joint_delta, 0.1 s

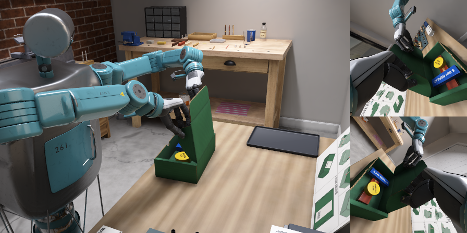R joints 128 19 -105 106 74 -24 21, 511 108 163, 38 27 -89, 11 94 33, 0, tips 15 28 124, 20 41 122, 4 42 123. L joints 91 82 -64 117 119 -48 -48, 499 260 164, 41 -21 -89, -26 90 -34, 0, tips 16 -28 124, 20 -42 122, 5 -42 123. Torso joints 202. Base. Camera 860 -633 563, -42 82 -40, 90 44 -4

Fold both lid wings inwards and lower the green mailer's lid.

R470538498558397548470500t501516495i500493497m500498499 L449551498520621537272500t501484496i499510495m500501499 T501 B500500500
